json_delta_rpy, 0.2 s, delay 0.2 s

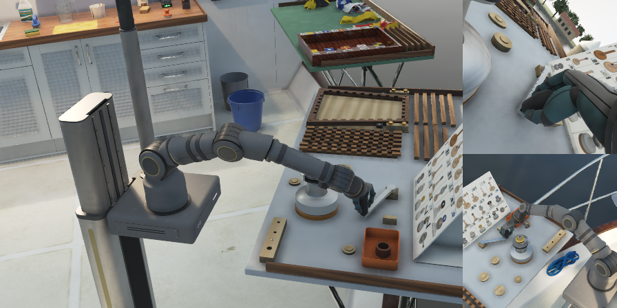R 657 102 42, 9 14 -99, 51 85 17, 21, tips 13 20 104, 20 54 105, 5 54 105. Base. Camera 727 -1302 1003, -28 83 -48, 96 28 -8

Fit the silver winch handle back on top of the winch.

{"arm": {"position": {"x": 1.4, "y": 2.3, "z": 9.3}, "rotation": {"roll": -1.8, "pitch": 1.4, "yaw": 0.0}, "grip": 0.09}}
